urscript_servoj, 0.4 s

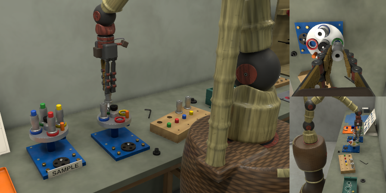R joints -17 12 31 90 0 46 -74, 571 166 216, 0 0 -100, 100 1 0, 26. Torso joints 268. Base. Camera -416 675 618, 76 -53 -37, -57 -82 1
servoj([-0.2959, 0.2158, 0.5401, 1.5759, -0.0014, 0.8072, -1.2888])
rq_move(204)
set_torso([0.268])
set_base([0.000, 0.000, 0.0000])

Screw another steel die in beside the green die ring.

servoj([-0.2976, 0.2133, 0.5439, 1.5799, -0.0065, 0.7966, -1.2916])
rq_move(254)
set_base([0.000, 0.000, 0.0005])
